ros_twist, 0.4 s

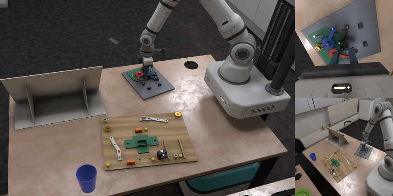R 445 -240 63, -1 0 -100, 8 100 0, 28. Base. Camera 895 994 1076, -27 -69 -67, -95 30 6

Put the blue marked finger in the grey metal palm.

twist: {linear: {x: 0.032, y: 0.206, z: 0.009}, angular: {x: 0.00, y: 0.00, z: -0.30}}
gripper: {position: 0.028}
cmd_vel: {linear: {x: 0.000, y: 0.000}, angular: {z: 0.000}}
